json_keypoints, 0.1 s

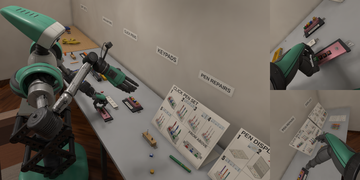R 477 -292 408, 66 46 -59, 43 -88 -20, 96, tips 15 -12 123, 21 106 124, 4 106 125, -13 107 122, -28 104 102. L 367 -10 28, -3 0 -100, -96 -29 3, 7, tips 17 -30 107, 18 -60 107, 6 -45 63, -10 -43 56, -22 -42 51. Base. Camera 223 -1137 919, 27 79 -54, 95 -29 6
{"right": {"points": [397.6, -347.1, 479.1, 452.0, -240.6, 420.1, 502.3, -342.5, 396.8], "thumb": [14.9, -12.0, 123.1], "index": [21.1, 105.6, 124.2], "middle": [3.9, 106.3, 125.3], "ring": [-12.5, 106.7, 121.6], "little": [-28.1, 104.4, 102.2]}, "left": {"points": [371.3, -9.4, 148.0, 354.5, -13.9, 28.5, 380.5, -6.0, 27.6], "thumb": [17.2, -30.5, 106.8], "index": [18.2, -60.3, 106.9], "middle": [6.3, -45.0, 62.9], "ring": [-9.8, -43.3, 56.1], "little": [-21.7, -42.0, 51.1]}, "base": [0.0, 0.0, 0.000]}

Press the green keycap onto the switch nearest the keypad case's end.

{"right": {"points": [397.6, -347.0, 479.0, 452.0, -240.7, 419.9, 502.3, -342.6, 396.6]}, "left": {"points": [371.8, -6.3, 162.3, 352.7, -11.4, 42.8, 383.7, -3.0, 41.8], "thumb": [17.2, -25.9, 106.9], "index": [17.7, -65.9, 107.0], "middle": [6.3, -44.6, 65.3], "ring": [-9.8, -42.4, 57.4], "little": [-21.1, -41.0, 52.2]}, "base": [-0.2, 0.2, 0.000]}
